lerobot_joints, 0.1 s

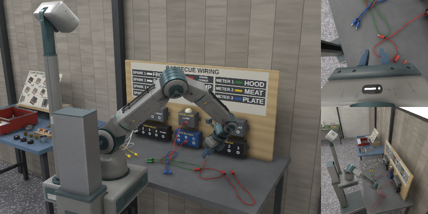R joints 88 44 40 101 1 60 -122, 370 -342 133, 21 49 -85, 92 -38 1, 32. Torso joints 549. Camera -1039 -737 773, 88 40 -27, 41 -91 -2
{"j1.pos": 88.0, "j2.pos": 44.5, "j3.pos": 39.7, "j4.pos": 100.6, "j5.pos": 1.1, "j6.pos": 59.9, "j7.pos": -121.6, "grip.pos": 29, "t1.pos": 549.4}

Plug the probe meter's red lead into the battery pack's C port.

{"j1.pos": 87.7, "j2.pos": 45.6, "j3.pos": 39.1, "j4.pos": 101.3, "j5.pos": -0.5, "j6.pos": 59.6, "j7.pos": -123.1, "grip.pos": 29, "t1.pos": 549.5}
